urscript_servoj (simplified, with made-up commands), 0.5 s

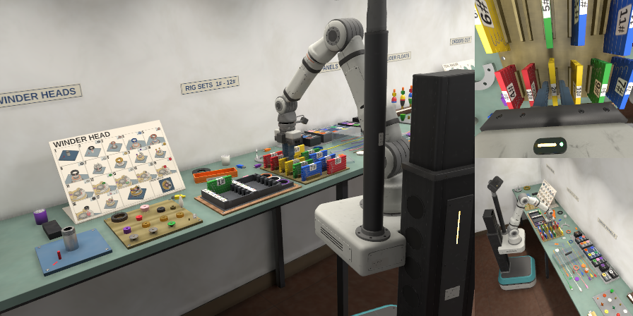R joints -18 20 116 0 44 90, 494 140 48, 0 0 -100, -95 -31 0, 21. Torso joints 383. Base. Camera -875 728 509, 93 -25 -28, -29 -95 -8
servoj([-0.3126, 0.3468, 2.0240, -0.0013, 0.7720, 1.5682])
rq_move(207)
set_torso([0.383])
set_base([0.000, 0.000, 0.0000])

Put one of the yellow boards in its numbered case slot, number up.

servoj([-0.3126, 0.3462, 2.0225, -0.0013, 0.7744, 1.5682])
rq_move(255)
